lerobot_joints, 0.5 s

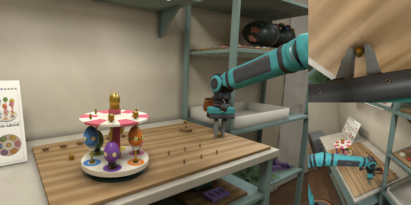R joints -8 -1 109 1 73 16, 623 85 27, -1 2 -100, 14 99 2, 20. Base. Camera -261 583 318, 96 -22 -16, -22 -98 1
{"j1.pos": -8.1, "j2.pos": -1.3, "j3.pos": 108.9, "j4.pos": 1.3, "j5.pos": 72.7, "j6.pos": 15.6, "grip.pos": 18, "forward.pos": 0.0, "left.pos": 0.0, "turn_left.pos": 0.0}

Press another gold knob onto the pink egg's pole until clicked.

{"j1.pos": -10.4, "j2.pos": -2.2, "j3.pos": 107.7, "j4.pos": 0.2, "j5.pos": 74.9, "j6.pos": 17.7, "grip.pos": 0, "forward.pos": 0.0, "left.pos": 0.0, "turn_left.pos": 0.0}
